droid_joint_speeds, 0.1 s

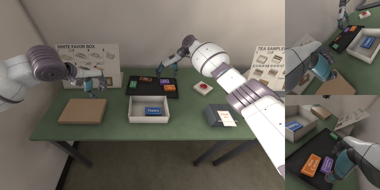R joints 94 25 -54 49 93 -83 -74, 903 -175 856, 0 0 -100, 1 100 0, 85, tips 21 6 153, 30 110 154, 5 111 154. L joints 87 67 -60 128 60 -66 35, 630 221 967, 1 0 -100, -90 44 -1, 31, tips 21 -33 153, 30 -84 154, 6 -84 155. Torso joints 431. Base. Head 0 47. Camera 218 0 1384, 68 0 -73, 0 -100 0

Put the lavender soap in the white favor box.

[-0.12, -0.07, 0.02, -0.13, -0.06, 0.10, -0.15, 0.33, -0.001, 0.026, 0.000, 0.000, -0.031, 0.000, 0.000, -0.032, 0.000, 0.00, 0.01, 0.00, 0.01, 0.00, 0.00, 0.00, 0.74, 0.000, 0.000, 0.000, 0.000, 0.000, 0.000, 0.000, 0.000, 0.000, 0.000, 0.000, 0.000, 0.00, 0.00, 0.00]
